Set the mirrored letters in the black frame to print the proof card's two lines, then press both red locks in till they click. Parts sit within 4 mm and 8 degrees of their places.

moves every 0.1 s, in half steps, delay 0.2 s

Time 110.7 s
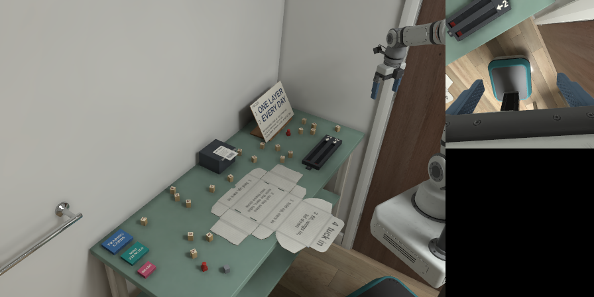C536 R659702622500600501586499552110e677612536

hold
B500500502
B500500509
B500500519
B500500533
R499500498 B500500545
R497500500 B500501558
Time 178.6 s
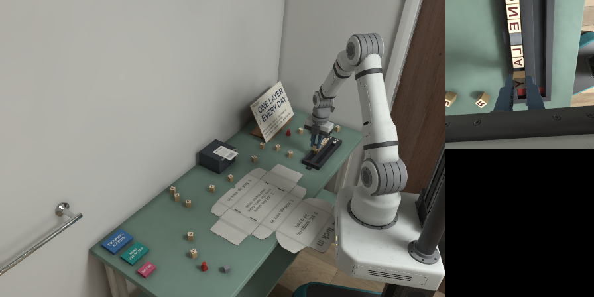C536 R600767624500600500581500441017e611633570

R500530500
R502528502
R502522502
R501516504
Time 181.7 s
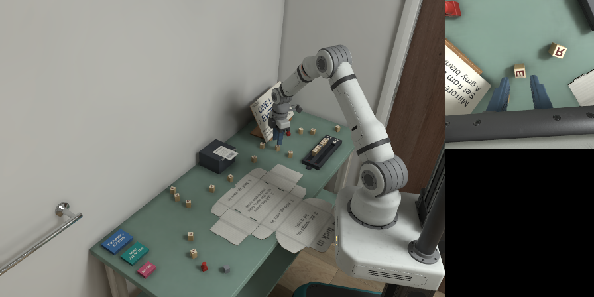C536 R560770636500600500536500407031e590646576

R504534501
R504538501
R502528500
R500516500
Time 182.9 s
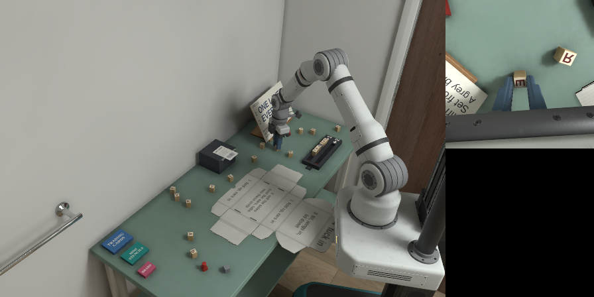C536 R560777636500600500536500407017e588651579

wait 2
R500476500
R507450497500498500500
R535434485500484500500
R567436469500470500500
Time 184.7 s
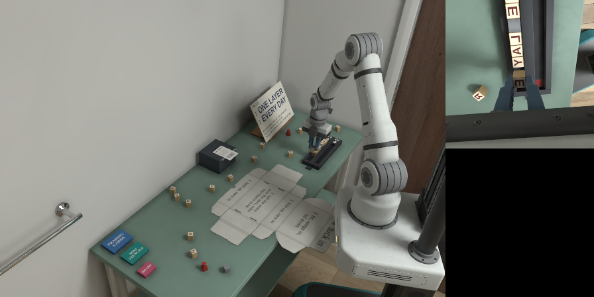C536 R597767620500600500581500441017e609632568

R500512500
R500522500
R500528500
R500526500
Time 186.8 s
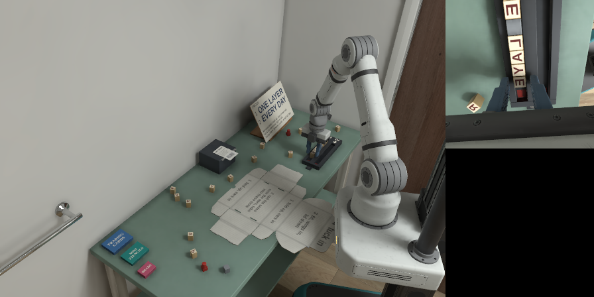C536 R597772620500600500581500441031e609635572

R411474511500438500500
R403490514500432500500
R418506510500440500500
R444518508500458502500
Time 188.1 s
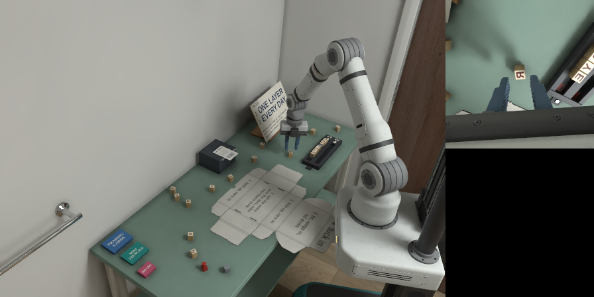C536 R574771623500600500600500496031e596639572

R500524500
hold
hold
hold
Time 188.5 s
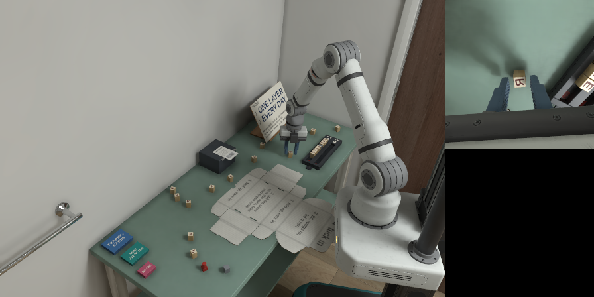C536 R574777623500600500600500497031e595642574

R500500500500500500469
hold
hold
hold
hold
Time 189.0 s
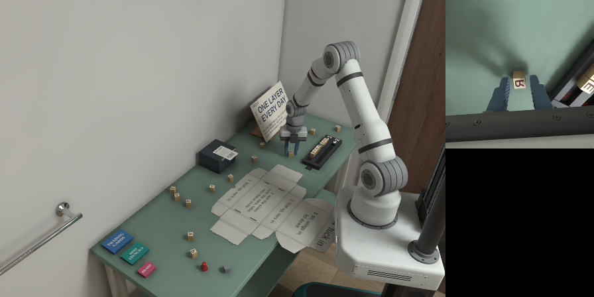C536 R574777624500600500600500497022e595642574

hold
hold
hold
R500474500
R504448499500504500500
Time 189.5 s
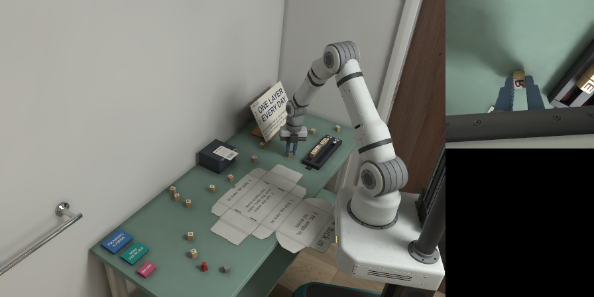C536 R574777623500600500600500497017e595642574

R530432488500524500500
R558438478500548500500
R581462471500568500500
R585488470500572498500
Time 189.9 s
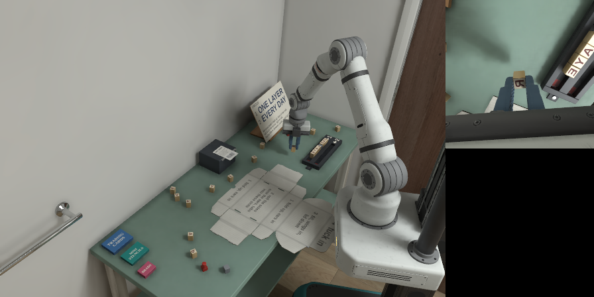C536 R580765621500600500598500480017e601634567

R566514475498556498500
R540524486500536498500
R519520493500518500500
hold
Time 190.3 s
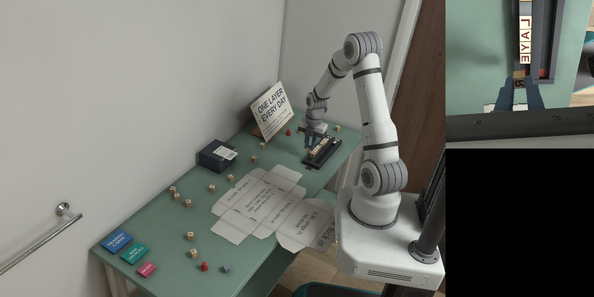C536 R594766616500600500582500443017e608631566

hold
hold
hold
hold
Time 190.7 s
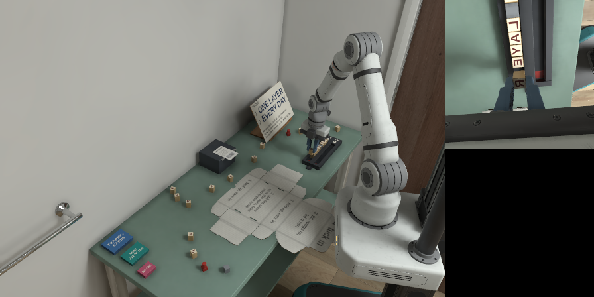C536 R594767616500600500580500441017e608631566

R500512502
R502526502
R502532502
R502526502
R502520502
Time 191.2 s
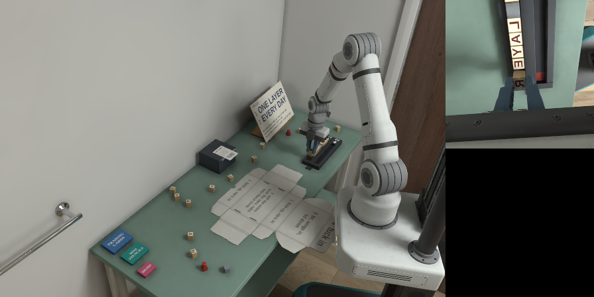C536 R595771616500600500581500441017e607633569

R502516502
R502514502
hold
R500502500
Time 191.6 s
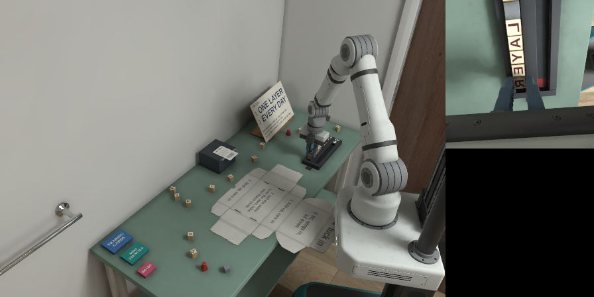C536 R595775617500600500581500441017e607636572

R500502500
hold
hold
R500502500500500500514
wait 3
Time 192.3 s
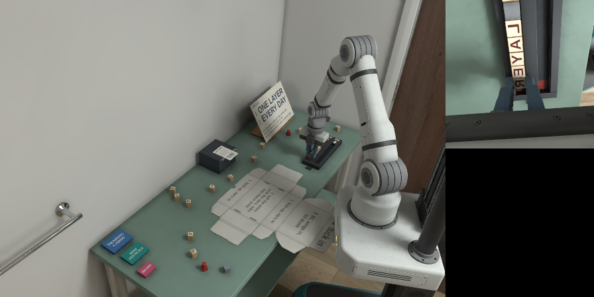C536 R595775617500600500581500441021e607636572

hold
hold
R498488500
R496466501
R474454512500496500500
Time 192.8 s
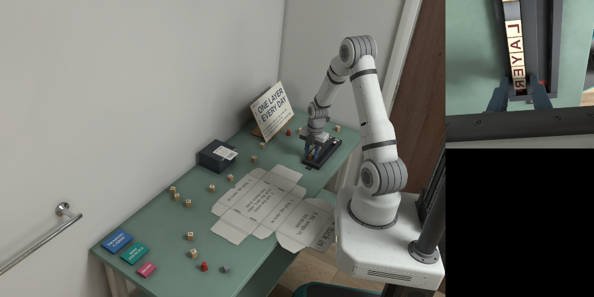C536 R595775617500600500581500441031e607636572

R435458529500492500500
R401476544500490498500
R384490550500490500500
R381498552500490500500
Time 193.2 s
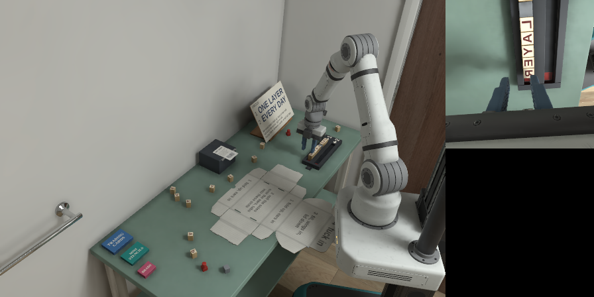C536 R586767621500600500583500444031e602634569

R381500554500490500500
R383500552500490500500
R388502550500490502500
R407508541500490502500
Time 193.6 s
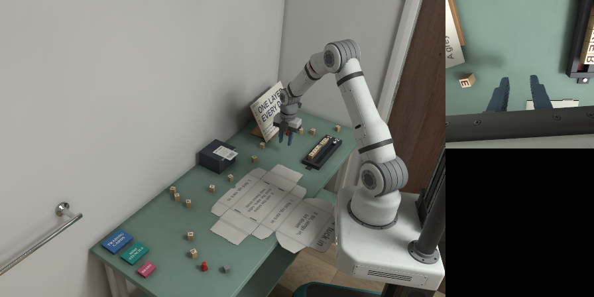C536 R561767632501600500587499450031e589644573

R437518527
R468518514
R489510505
hold
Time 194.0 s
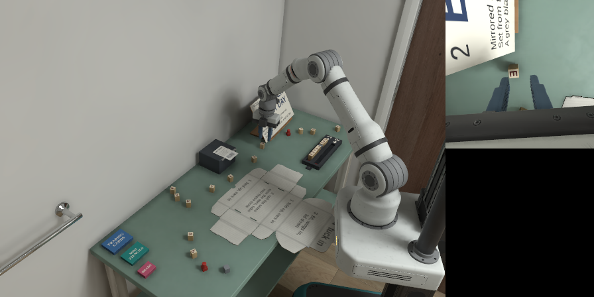C536 R544769639501600500589499455031e581653577

hold
R500498500500498500500
hold
hold
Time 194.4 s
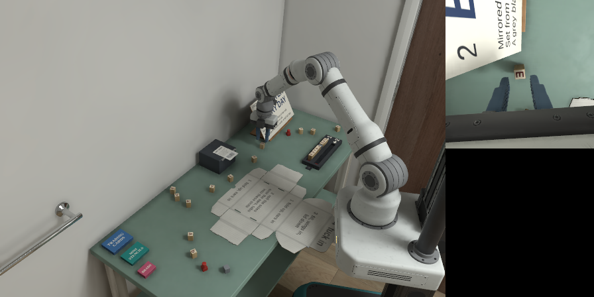C536 R544770639500600500589500455031e581653577

R502518500
R502534500
R500538500
R500528500
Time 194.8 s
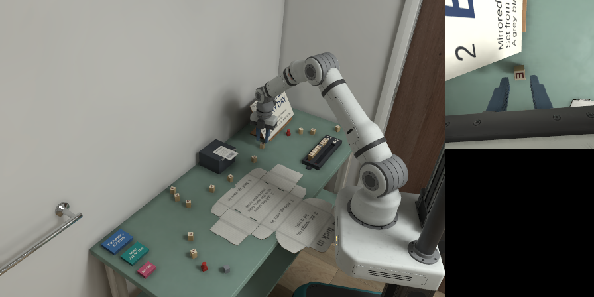C536 R544773640500600500589500455031e581655578

R500516500
hold
hold
R500498500502500500469
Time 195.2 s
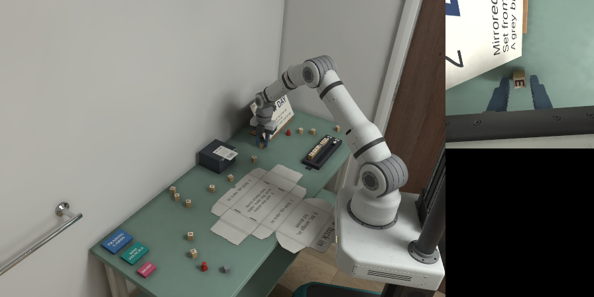C536 R544777640500600500589500455031e580657579

hold
hold
hold
hold
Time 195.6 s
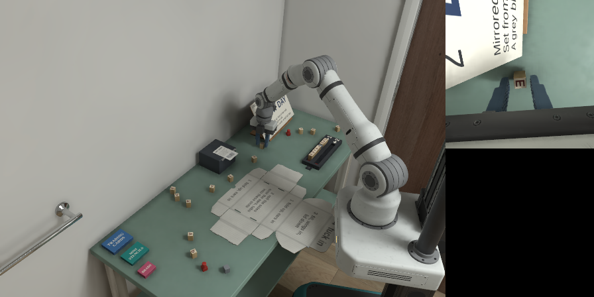C536 R544777640500600501589500455022e580657579

hold
hold
hold
R500476500
R506452501
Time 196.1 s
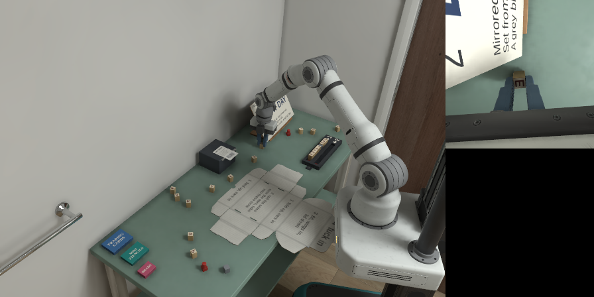C536 R544777640500600501589500455017e580657579

R534436501500502500500
R569438500498504500500
R603458501498506500500
R621482499500508500500
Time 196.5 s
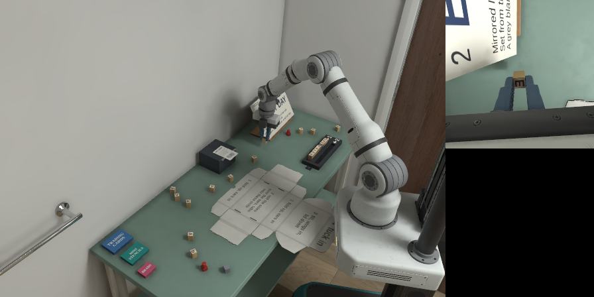C536 R550766640500600500589500454017e586649576

R629498501500508500500
R631500501500508500500
R631500501500508500500
R631500501500508498500
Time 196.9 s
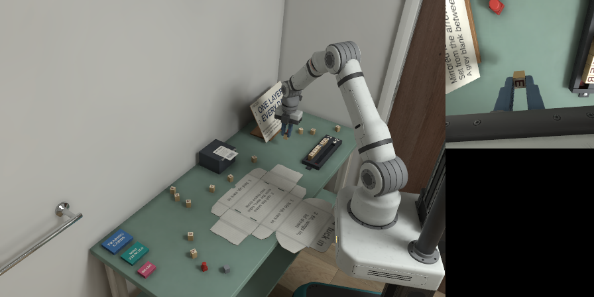C536 R577764640499600500586501449017e600641575

R631500501500508498500
R629500501498508500500
R625500502500508500500
R617504501500506498500
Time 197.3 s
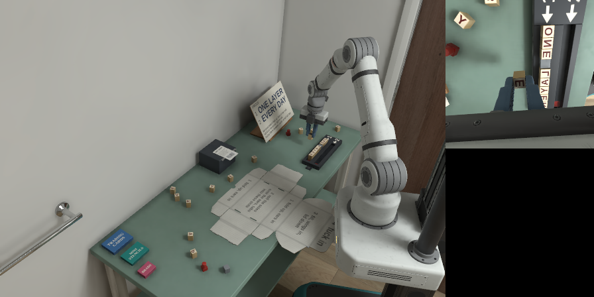C536 R604764640499600500583501444017e614638576

R585514500500504498500
R551524499
R520520501
R506506501
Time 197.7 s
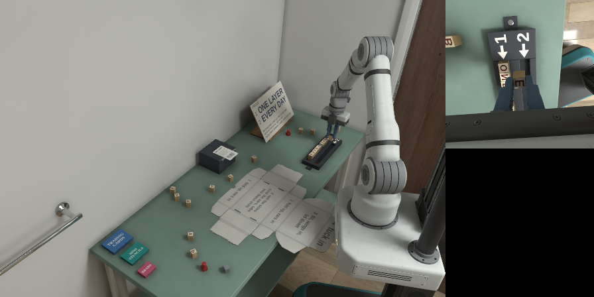C536 R623766640500600500581500441017e623639577

R500498500500502500500
hold
hold
R500512500
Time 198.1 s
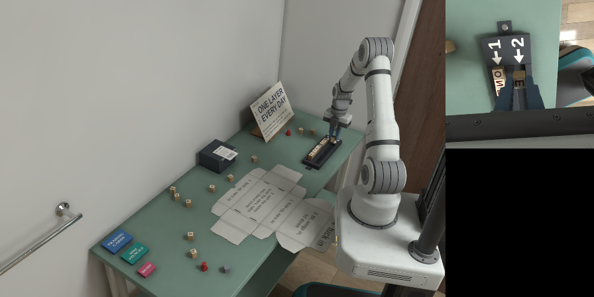C536 R624767640500600500581500441017e624639578

R502524500
R502530502
R502526502
R502520502
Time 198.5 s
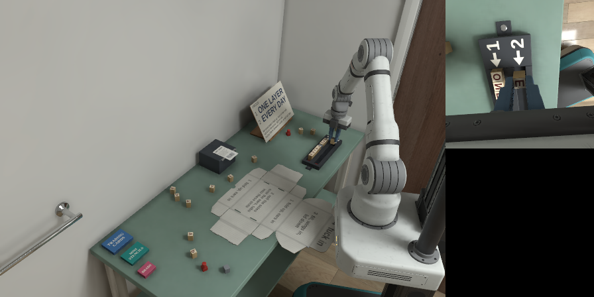C536 R624771640500600500581500441017e624641580

R503516505
R501514504
R501510504
R500502502
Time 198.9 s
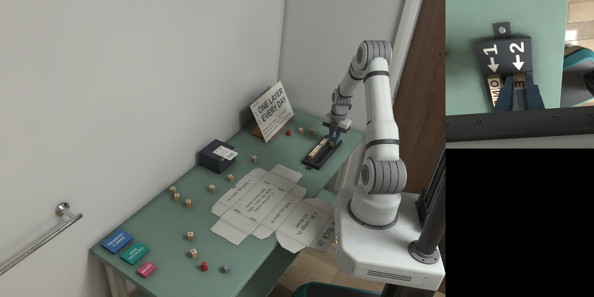C536 R624775641500600499581500441017e624644582

hold
hold
hold
R500498502502500500514
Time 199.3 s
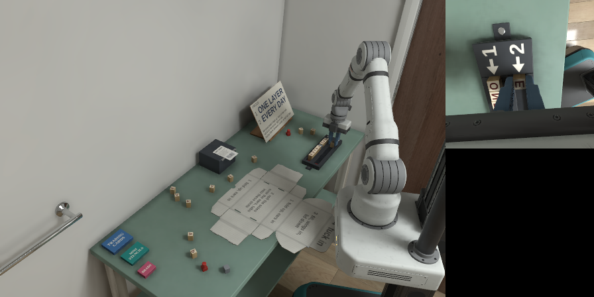C536 R624775641500600500581500441017e624644582

hold
hold
hold
R500500500
hold
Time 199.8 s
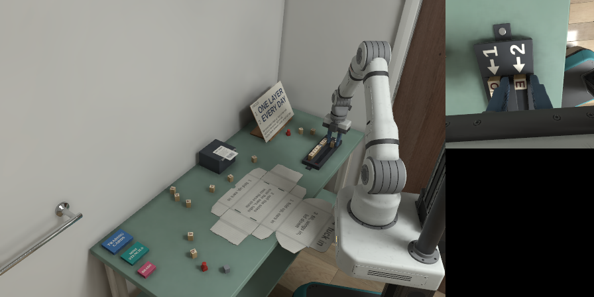C536 R624775641500600500581500441031e624644582

R498488500500498500500
R494462497
R468452483500488500500
R427462461500470500500
R393480444498456500500
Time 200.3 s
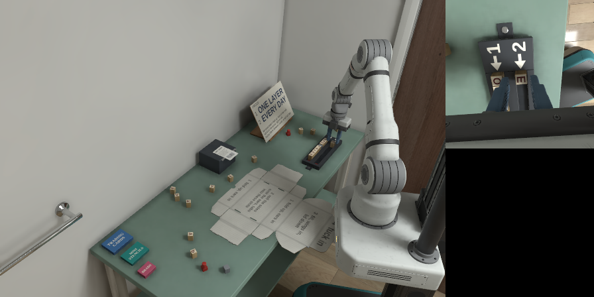C536 R622769640500600501583501444031e623640579

R380490438500452500500
R378498436500452500500
R378500436500450500500
R378500436498450500500
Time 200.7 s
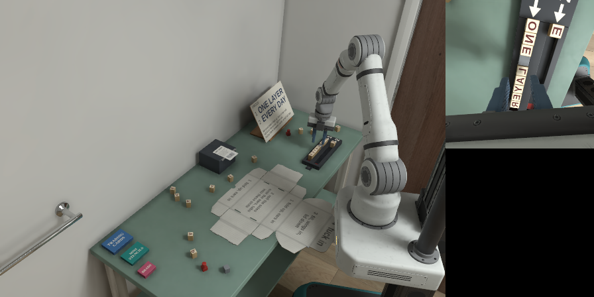C536 R598767628500600501596500474031e610634571

R378500436498450502500
R378500436500450502500
R378498438500452502500
R378498438500452502500
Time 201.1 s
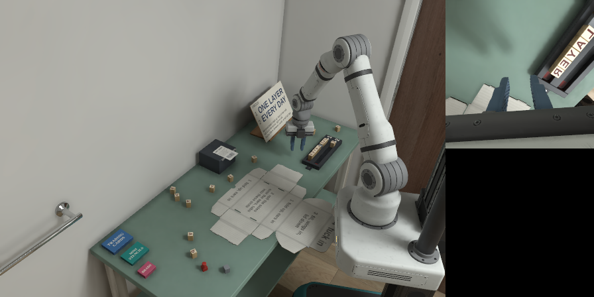C536 R572767614500600500600500510031e596633564

R378500438498450502500
R378500438498450500500
R376500438500450500500
R378500438500450502500
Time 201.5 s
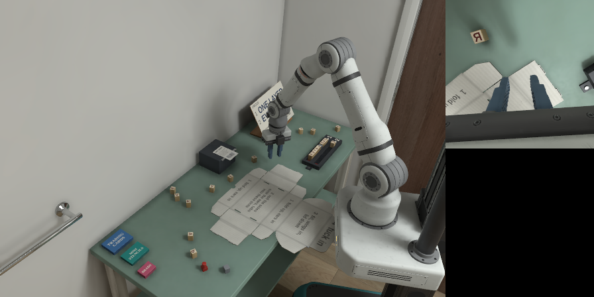C536 R547766601501600500590499544031e583634557

R378500438500450502500
R378500438498452502500
R376500438498452502500
R378498438500452502500
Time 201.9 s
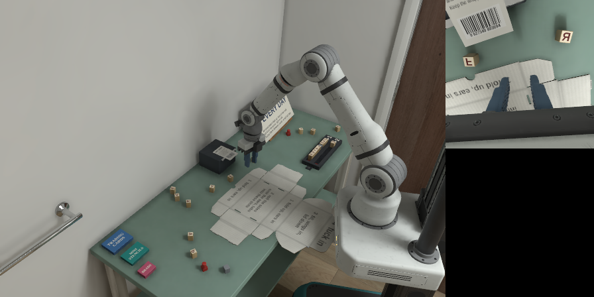C536 R521766588500600500568499573031e569638549

R378498438500450502500
R378500438500450502500
R378500438500450500500
R378500438500452500500
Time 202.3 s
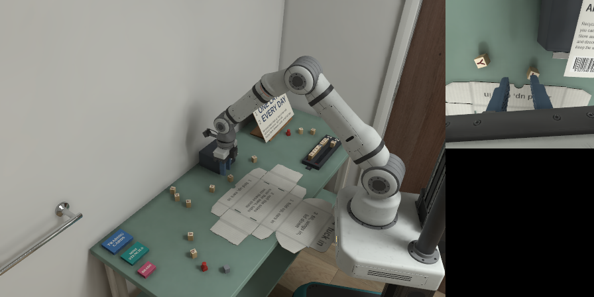C536 R495766575500600500538500592031e556646542

R376500438498452502500
R378500438498452502500
R381500440500452502500
R402508449500460502500
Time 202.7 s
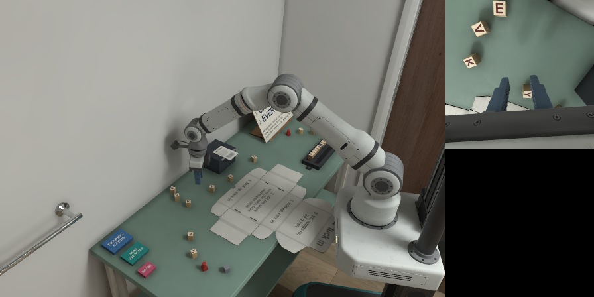C536 R469766562501600500504500600031e543658535

R434518466500472502500
R464520483500486502500
R487510494
hold
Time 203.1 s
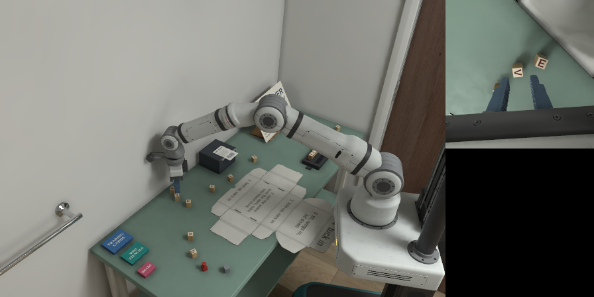C536 R454769554500600500482500598031e535671531

hold
R500500500500500500500
R500500500
hold
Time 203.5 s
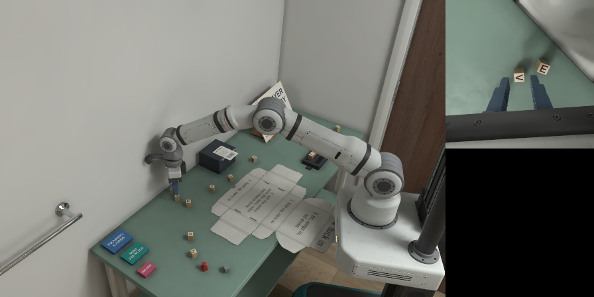C536 R453769554500600500482500598031e535672531

R502508500
R502526500
R502538498
R500538498
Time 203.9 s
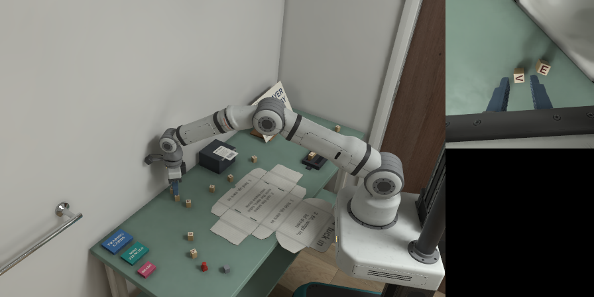C536 R453772554500600500482500598031e534673531

R500524500
R500512500
hold
hold
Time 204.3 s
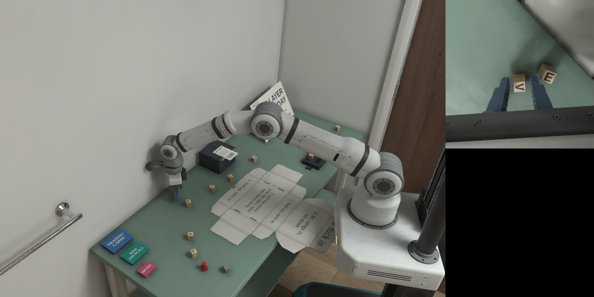C536 R453777554500600500482500598031e533676531

R500498500500500500469
hold
hold
hold
hold
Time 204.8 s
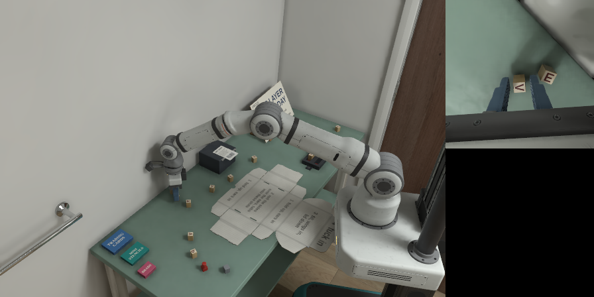C536 R453777554500600500482500598021e533676531

hold
hold
hold
R500474500
R508448503
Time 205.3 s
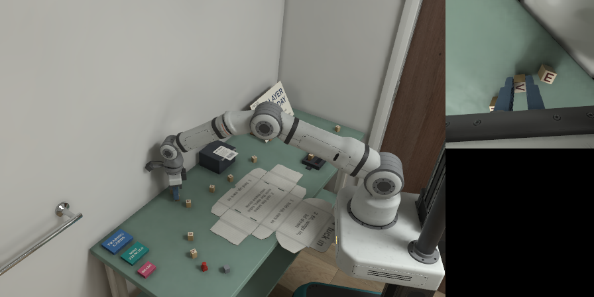C536 R453777554500600500482500598017e533676531

R536432517500496500500
R572438535500492500500
R602460551500488500500
R617484557498484500500
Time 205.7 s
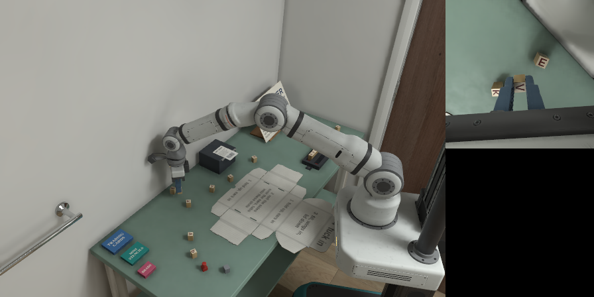C536 R460766557500600500479500598017e539664532

R623498560498484498500
R624500562500484498500
R626498563502484500500
R625498560500484500500
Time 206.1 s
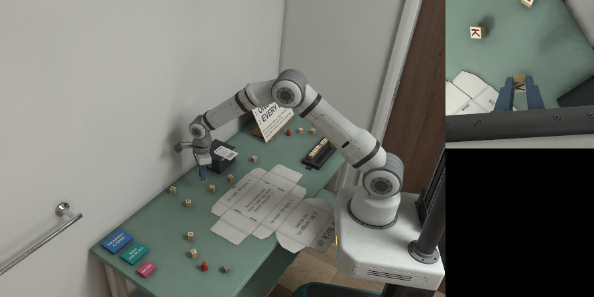C536 R485764569500600500468500595017e553648539

R623498560500484498500
R623500560500484498500
R625500560500484500500
R625500560500484500500
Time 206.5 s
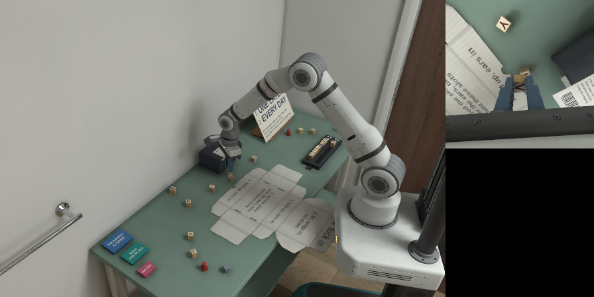C536 R511764582500600500457500590017e566639546

R622500562500484498500
R622500562500484498500
R622498562500484500500
R623498560500484500500
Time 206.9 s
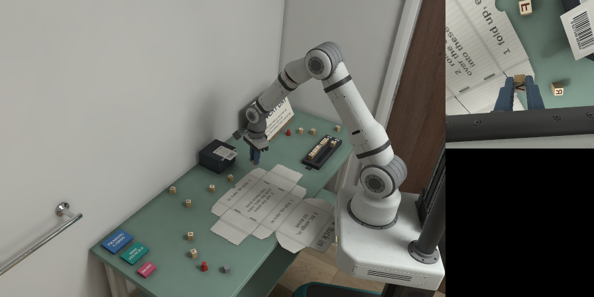C536 R537764595500600500447500585017e579633553

R622498562500484500500
R622500562500484498500
R622500562500484498500
R622500562502484498500
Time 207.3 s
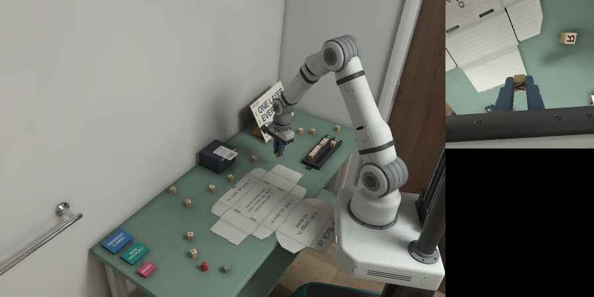C536 R563764608499600499437500578017e593631560

R622500562502484500500
R622500562500484500500
R622500564500484500500
R622500564500482498500
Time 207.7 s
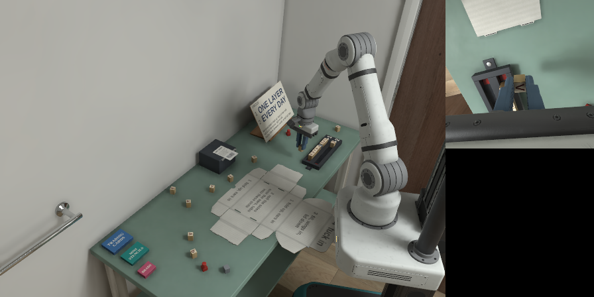C536 R589764620499600500429500570017e606631566

R618500562502484498500
R611504556500486498500
R583514542500488500500
R551524528
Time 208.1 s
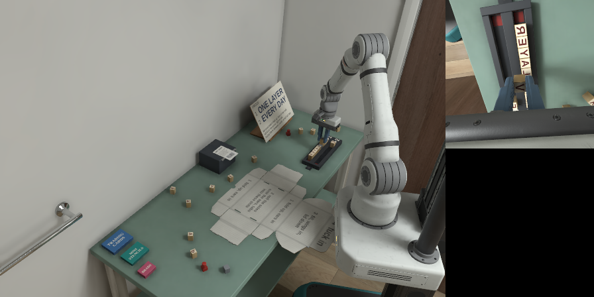C536 R614764632500600500421500562017e619634572

R520518513
hold
hold
hold
